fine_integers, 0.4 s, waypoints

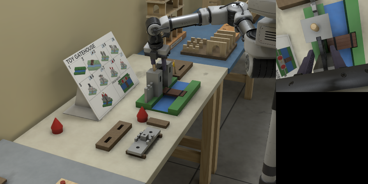R 766 -115 146, 6 -26 -96, -98 -20 0, 40. Base. Camera -174 1211 839, 56 -69 -45, -79 -62 -4
76578,-11533,14562,22872,-18690,3165,4037,0,0,0

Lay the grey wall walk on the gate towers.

74818,-8212,21115,23735,-17499,3395,4037,0,-14,-1
